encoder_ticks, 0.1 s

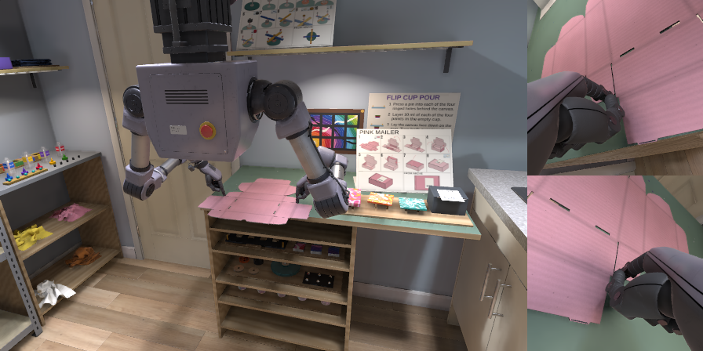R joints 2 24 98 -134 82 111, 420 -241 844, 7 -22 -97, 34 92 -18, 0, tips 33 78 96, 26 102 126, 5 44 75, -11 40 66, -27 37 61. L joints 3 20 98 -138 84 111, 422 221 843, 7 22 -97, -34 92 18, 0, tips 33 -78 95, 26 -107 124, 5 -44 74, -11 -40 66, -27 -37 60. Torso joints 741. Base. Camera -843 -442 1448, 89 28 -36, 29 -96 -4
2071,2319,3162,520,2984,3306,0,33,78,96,26,102,126,5,44,75,-11,40,66,-27,37,61,2079,2281,3166,483,3000,3307,0,33,-78,95,26,-107,124,5,-44,74,-11,-40,66,-27,-37,60,741,0,0,2048

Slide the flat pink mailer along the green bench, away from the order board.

2066,2309,3172,505,2994,3309,0,33,78,96,26,104,124,5,43,74,-11,40,66,-27,37,62,2068,2291,3176,489,3001,3310,0,34,-78,96,26,-104,124,5,-44,74,-11,-40,66,-28,-37,60,741,0,0,2048
